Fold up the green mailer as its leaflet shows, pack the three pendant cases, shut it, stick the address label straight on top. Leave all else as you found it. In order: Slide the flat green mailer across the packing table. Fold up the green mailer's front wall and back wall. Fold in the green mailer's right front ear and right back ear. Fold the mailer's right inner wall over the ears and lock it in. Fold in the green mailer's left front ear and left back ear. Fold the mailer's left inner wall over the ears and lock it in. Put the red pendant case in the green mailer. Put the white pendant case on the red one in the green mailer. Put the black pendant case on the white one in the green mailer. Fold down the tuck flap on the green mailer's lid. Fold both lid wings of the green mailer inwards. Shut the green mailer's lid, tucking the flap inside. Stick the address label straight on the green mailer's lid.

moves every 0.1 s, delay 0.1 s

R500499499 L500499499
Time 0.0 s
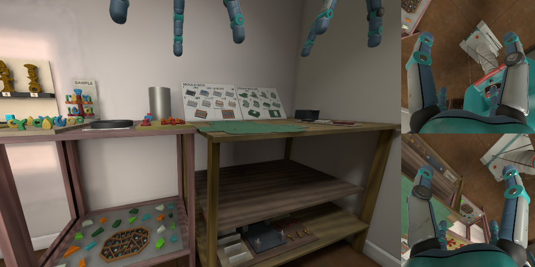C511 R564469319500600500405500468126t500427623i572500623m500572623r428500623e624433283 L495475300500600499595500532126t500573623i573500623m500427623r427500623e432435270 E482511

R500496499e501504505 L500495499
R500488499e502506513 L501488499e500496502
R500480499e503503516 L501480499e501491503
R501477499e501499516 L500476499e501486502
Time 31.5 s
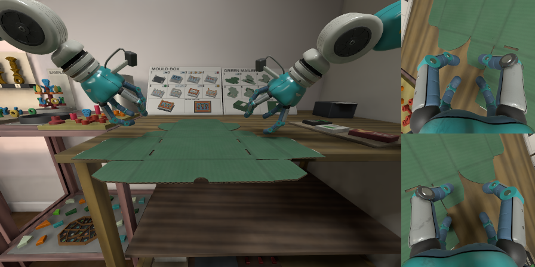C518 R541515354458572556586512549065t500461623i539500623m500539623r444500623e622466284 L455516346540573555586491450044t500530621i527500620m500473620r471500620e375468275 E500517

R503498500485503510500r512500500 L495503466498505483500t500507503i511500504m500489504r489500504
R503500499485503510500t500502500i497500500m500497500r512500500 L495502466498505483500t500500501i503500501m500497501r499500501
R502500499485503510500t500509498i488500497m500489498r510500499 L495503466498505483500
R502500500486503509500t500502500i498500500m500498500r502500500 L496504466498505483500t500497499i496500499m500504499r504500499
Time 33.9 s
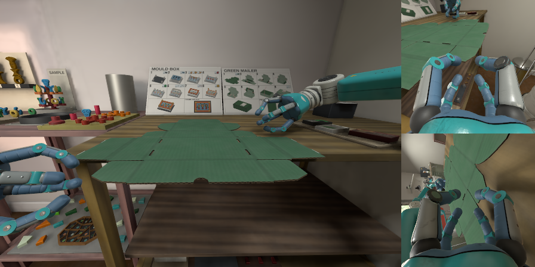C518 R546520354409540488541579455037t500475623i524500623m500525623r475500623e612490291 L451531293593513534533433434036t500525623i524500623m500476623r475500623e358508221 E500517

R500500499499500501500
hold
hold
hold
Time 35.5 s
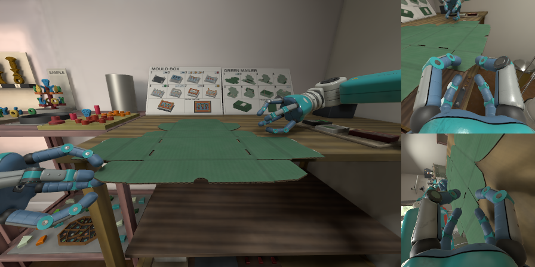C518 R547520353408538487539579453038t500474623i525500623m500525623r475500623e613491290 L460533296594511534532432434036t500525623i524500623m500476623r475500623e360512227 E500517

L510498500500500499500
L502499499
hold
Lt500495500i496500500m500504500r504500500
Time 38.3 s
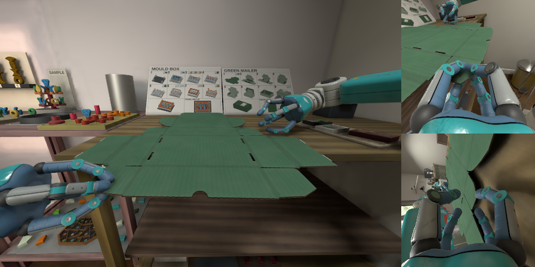C518 R547520353408538487539579453038t500474623i525500623m500525623r475500623e613491290 L465534295594507534531438428000t500507621i508500623m500494622r494500622e363519227 E500517

L500509500510500501500
L500506500506500500500
hold
Lt500475479i459500454
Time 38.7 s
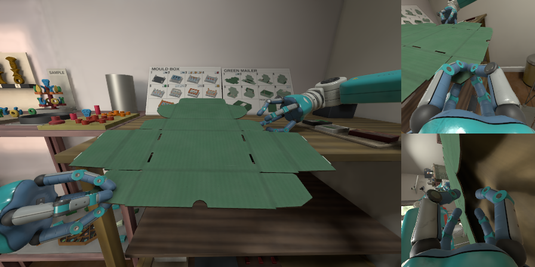C518 R547520353408538487539579453038t500474623i525500623m500525623r475500623e613491290 L464538295594502535531450419000t500507621i508500623m500494622r494500622e368527222 E500517

hold
hold
hold
hold
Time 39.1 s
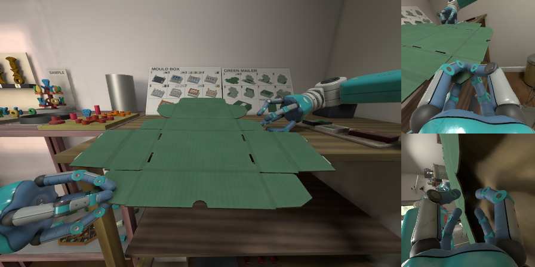C518 R547520353408538487539579453038t500474623i525500623m500525623r475500623e613491290 L464539295594502535531451419000t500507621i508500623m500494622r494500622e369528221 E500517

R500499500
hold
Li458499453r537499459
hold
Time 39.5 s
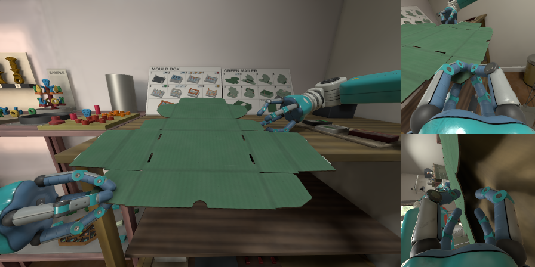C518 R547520353408538487539579453038t500474623i525500623m500525623r475500623e613491290 L464539295594502535531451419000t500507621i508500623m500494622r494500622e369528221 E500517

hold
R495499495499502500500
R490499491499503500500
R486499494
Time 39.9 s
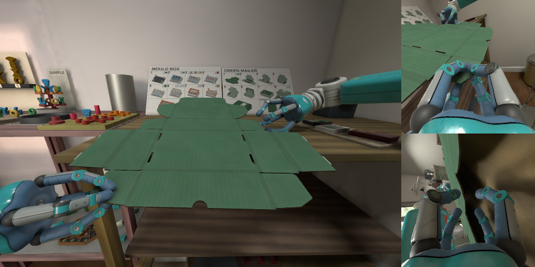C518 R546520352408538489538579452038t500474623i525500623m500525623r475500623e614491289 L464539295594502535531451419000t500507621i508500623m500494622r494500622e369528221 E500517

R482499499500500501500
R479499501500499502500 Lt500476480i458499452m500539456r537499459
R481499501e491500506
R485498501500500501500
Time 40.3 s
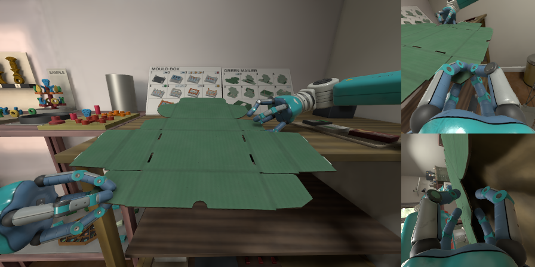C518 R538520351407536489537579451038t500474623i525500623m500525623r475500623e613493290 L465539295594502535531451419000t500507621i508500623m500494622r494500622e369528221 E500517

R489498500500500501500
hold
Li458499451r537499459
Rt500504500i496500500m500496500r504500500 Li458499451r537499459
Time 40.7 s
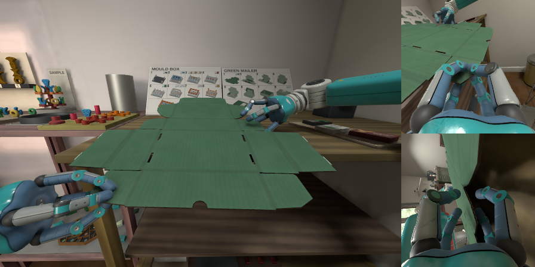C518 R534520352407535489536579451038t500474623i525500623m500525623r475500623e611492291 L464539295594502535531451419000t500507621i508500623m500494622r494500622e369528221 E500517

Rt500505500i495500500m500495500r505500500 Li458499451r537499459
Rt500505500i495500500m500495500r505500500 Li458499451r537499459
Rt500505500i495500500m500495500r505500500 Lt500476481i458499451r537499459
Rt500505500i495500500m500495500r505500500 Li458499451r537498459
Rt500505500i494500500m500495500r505500500 Li458499451r537498459
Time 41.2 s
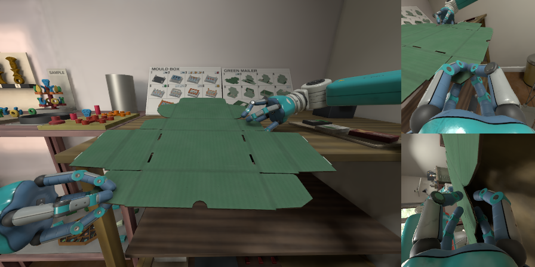C518 R534520352407535489536579451027t500480623i520500623m500520623r480500623e611492291 L464539295594502535531451419000t500507621i508500623m500494622r494500622e369528221 E500517

Rt500505500i494500500m500495500r506500500 Li458499451r537498459
Rt500505500i494500500m500495500r506500500 Li458499450r537498459
Rt500505500i494500500m500495500r506500500 Li458499450r537498459
Rt500505500i494500500m500494500r506500500 Li458499450r537498459
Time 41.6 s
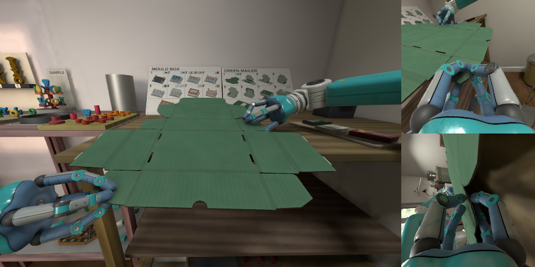C518 R534520352407535489536579451016t500486623i515500624m500515623r485500624e611492291 L464539295594502535531451419000t500507621i508500623m500494622r494500622e369528221 E500517

Rt500505500i494500500m500494500r506500500 Li458499450r537498459
Rt500500499i495500499m500499499r506500499 Li458499450r537498459
R499499499t500503499i496500498m500496498r503500498 Li458499450r537498459
Rt500515491i478500485m500478486r520500486 Li458499450r537498459
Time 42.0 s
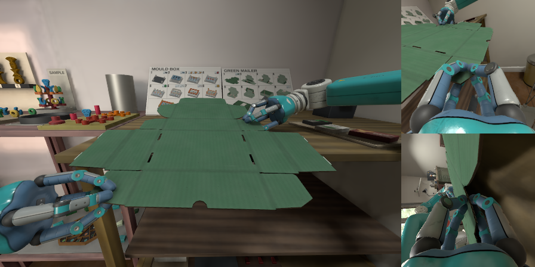C518 R534520352407535489536579451009t500490624i510500625m500512625r491500624e611492291 L464539295594502535531451419000t500507621i508500623m500494622r494500622e369528221 E500517

Rt500526481i464500468m500464470r534500469 Li458498450r537498460
Rt500531472i459500454m500459456r541500454 Li458498450r537498460
Rt500529474i460500456m500461460 L500500500499500501500i458498450r537498460
Rm500463461 Li458498449r537498459
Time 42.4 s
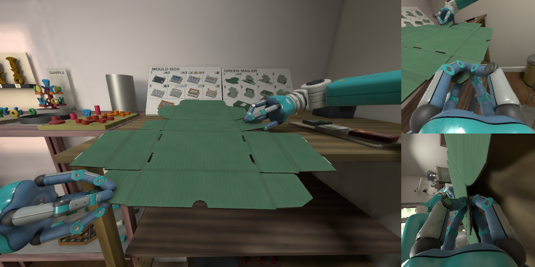C518 R534520352407535488536579451001t500493622i507500623m500507622r492500623e611493291 L465538295594501535531451419000t500507621i508500623m500494622r494500622e369528222 E500517

Rt500528475r540500456 Li458498449r537498459
Lt500477482i458498449r537498460
Li458498449r537498460
R501499501501500500500 L500500500498500501500i458498449r537498460
R501499500504500501500 L500497500495501501500i458498448r537498459
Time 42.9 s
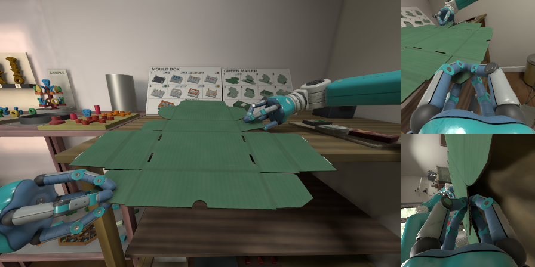C518 R534520352407535488536579451000t500493622i507500623m500507622r492500623e611493291 L464538295594502535531451419000t500507621i508500623m500494622r494500622e368527222 E500517

R501498500508500502500r541500454 L500494499491502500500i458498448r537498459
R501498499512499502500 L500490499486501500500i458498448m500539455r537498459
R501498499514499503500 L500488499482501501500i458498448r537498459
R500498498515499504500 L500487499480501501500i458498448r537498459
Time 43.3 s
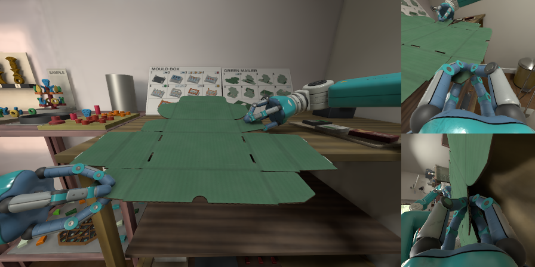C518 R534520351406534490535585460000t500493622i507500623m500507622r492500623e612494290 L465536295594505533530441425000t500508621i508500623m500494622r494500622e365522225 E500517

R500498497515498504500 L500487499481501500500i458498448r537498459
R500498496516498503500 L500487500481501500500i458498448r537498459
R500499496516497503500 L500488501481501500500t500477483i458498448r537498460
R500499496516497504500 L500489502481500500500i458498448r537498460
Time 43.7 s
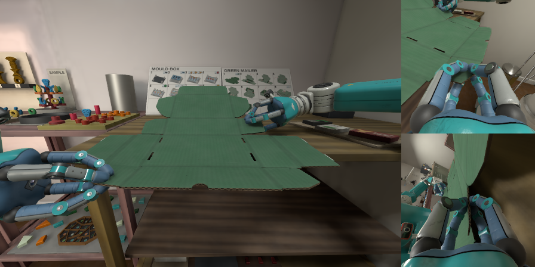C518 R534520351405530495530593480000t500494622i507500623m500507622r492500623e615497287 L465531295595515529529423444000t500508621i508500623m500494622r494500623e360509234 E500517

R499500496516497504500t500528476m499463463 L501489502481500500500i458498448r537498460
R499500495516496504500 L501489502480500499500i458498447r537498459
R499501495516495504500 L500490503481499499500i458498447r537498459
R499499494517495503500 L500491504482499500500i458498447r537498459
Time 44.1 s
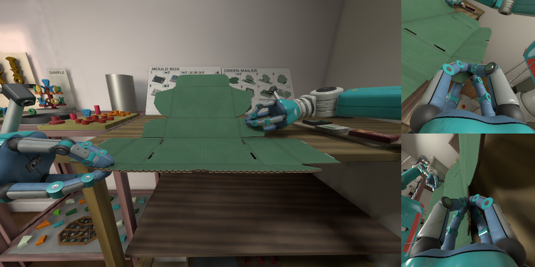C518 R534520349403525496525597506000t500493622i507500623m500507622r492500623e616501285 L465527296595522524528409471000t500508621i508500623m500494622r494500623e358498241 E500517

R499497494518496502500 L501493504484500499500i458498447r537498459
R499496494519497502500 L501494503486500499500i458498447r537498459
R499496493519497502500 L501495503486499499500i458498447r537498460
R499496493519497501500e506503494 L501495503486499499500i458498447r537497460
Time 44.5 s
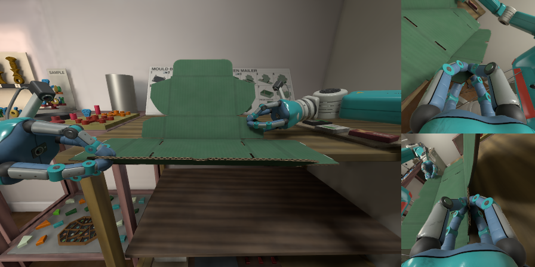C518 R534519347403522497520592532000t500493622i507500623m500507622r492500623e617504283 L465524297595526520527404492000t500508621i508500623m500494622r494500623e358491246 E500517

R499497493519497501500i461499456m499463463r541499453e506503494 L501496504487499499500i458498447r537497460
R499498493519497501500 L501496504487499500500i458498447r537497460
R499498493519497501500 L501496505486499500500t500478483i458498447r537497460
R499499493518497501500 L501497505486499499500i458498447r537497460
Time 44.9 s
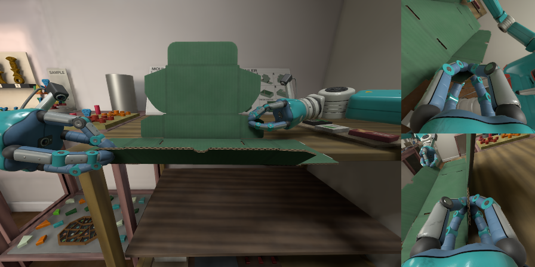C518 R534518344402522499517580558000t500493622i507500623m500507622r492500623e619506281 L465522299595528516527404511000t500508621i508500623m500494622r494500623e358486249 E500517

R499499493519497500500 L501497505486499499500i458498446r537497460e503492509
R499500494519496500500t499528476i461499456m499464463r541499452 L501498505485499499500i458498446r537497460e504492510
R499500495518495500500t499528476i461499456m499464463r541499452 L501498506485499500500i458498446r537497460
R499501494518494499500t499528476i461499456m499464464r541499452 L501498506485498500500i458498446r537497460
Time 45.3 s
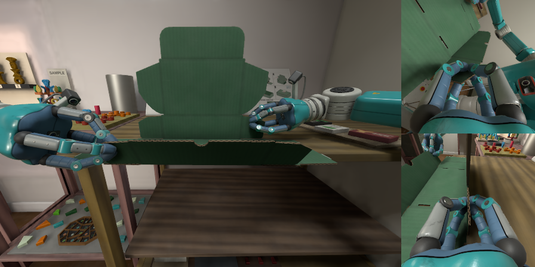C518 R534518342402521499513561578000t500493622i507500623m500507622r492500623e620508278 L465522301595529512524408531000t500508621i508500623m500494622r494500623e360483253 E500517

R500501494518494499500t499528476i461499456m499464464r541499452 L501499506485498500500i458498446r537497460
R500501495518495499500t499528476i461499456m499464464r541499452 L501499506485499499500i458498446r537497460
R500502495518495498500t499528476i461499456m499464464r541499452 L501500507485499500500i458498446r537497460
R500502495518494498500t499528476i460499456m499464464r541499451 L501500507485498500500i458498446r537497460
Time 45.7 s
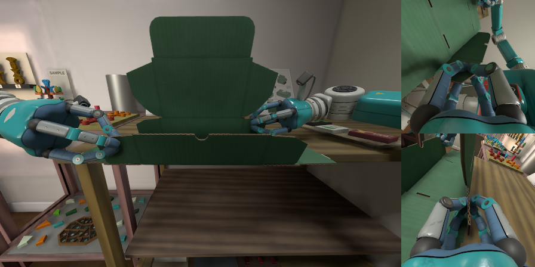C518 R534519339403523497507538592000t500493622i507500623m500507622r492500623e620510277 L465520304595530507523417551000t500508621i508500623m500494622r494500623e361480256 E500517

R500502495518494498500t499528476i461499456m499464464r541499451 L500501507485498500500i458498446r537497460
R500503496518495498500t499528476i461499456m499464464r541499451 L500501506484497500500i458498445r537497460
R500503496518496497500t499528476i460499456m498464464r541499451 L500502506484496500500i458498445r537497460
R500503496518496496500t499528476i460499456m498464464r541499451 L500502505485496500500i458498445r537497460
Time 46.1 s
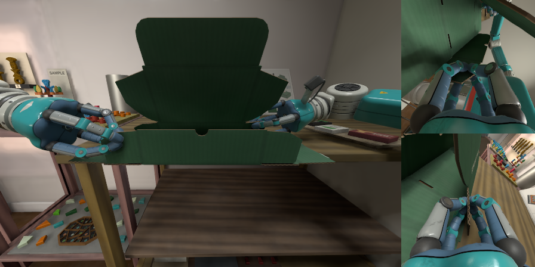C518 R534520337404527497500512599000t500493622i507500623m500507622r492500623e621512276 L465520306595531504520430569001t500508621i508500623m500494622r494500623e363478260 E500517

R500503496517495497500t499528476i461499456m498464464r541499451 L500503505485495500500t500478484i458498445r537497460
R501502498511496498500t499528476i461499456m498464465r541499451 L500503505484494501500i458498445r537497460
Rt499528476i461499456m498464465r541499451 L500503505483493502500i458498445r537497460
R501500502497501500500t499528476i460499456m498464465r541499451 L500503505483493502500i458498445r537497460
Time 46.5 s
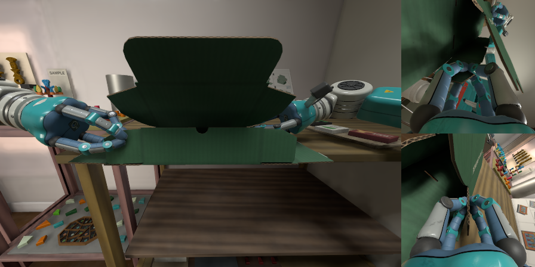C518 R533520335405531498495492600000t500493622i507500623m500507622r492500623e621512275 L465520308595532504514448584001t500508622i508500623m500494622r494500623e364477262 E500517

R501499503492502502500t499528476i460499456m498464465r541499450 L500503505482493502500i458498445r537497460
R501498504488503503500t499528476i460499456m498464465r541499450 L500504505482493503500i458498445r537497460
R501498505485504503500t499528476i461499456m498464465r541499450 L500504504482493503500i458498445r537497460
R501498505485504503500t499528476i461499456m498464465r541499450e500496503 L501504504483493504500i458498444r537497460e506487508
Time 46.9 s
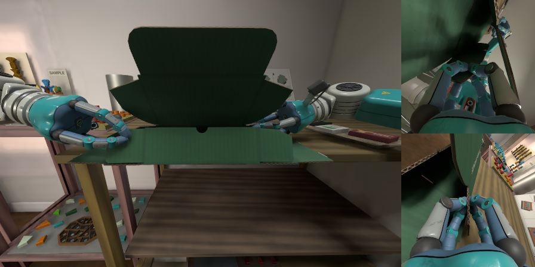C518 R533520336404528497498502600000t500493622i507500623m500507622r492500623e621513275 L465520310594535504507468594001t500508622i508500623m500494622r494500623e365473264 E500517

R501498505485505502500t499528476i461499456m498464465r541499450e501496502 L501504504483493505500i458498444r537497460
R501498504485505502500t499528476i461499456m498464465r541499450e500498502 L501504504482494505500i458498444r537497460
R501498504486504502500t499528476i461499456m498464466r541499450 L501505504482494505500i458498444r537497460
R501499504488503502500t499528476i461499456m498464466r541499450 L501505504483494505500i458498444r537497460
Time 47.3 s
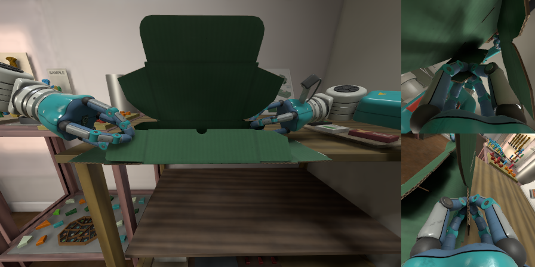C518 R533519338403524498505527596000t500493622i507500623m500507622r492500623e621511276 L465521313591542503498497600001t500508622i508500623m500494622r494500623e368467267 E500517

R501499503490503501500t499528476i461499456m498464466r541499450 L501505503485495505500i458498444r537497460
R501499502493502500500t499528476i461499456m498464466r541499449 L500503500495499502500i458498444r537497460
Rt499528476i461499456m498464466r541499449 L500502496506502499500i458498444r537497461
Rt499528476i461498456m498464466r541499449 L499501494513504497500i458498444r537497461
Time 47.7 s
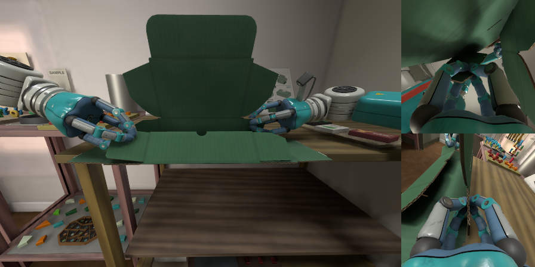C518 R533518340403523499508538592000t500493622i507500623m500507622r492500623e620510277 L465521314590544501494510599001t500508622i508500623m500494622r494500623e371464270 E500517

Rt499528476i461498456m498464466r541499449 L499501493516506496500i458498444r537497461
Rt499528476i461498456m498464466r541499449 L499501493517506496500i458498444r537497461
R501500499t499528476i461498456m498465466r541499449 L499501493518507497500t500478484i458498444r537497461
R501500499500500500500t499528476i461498456m498465466r541499448 L499502493518507497500i458498444r537497461
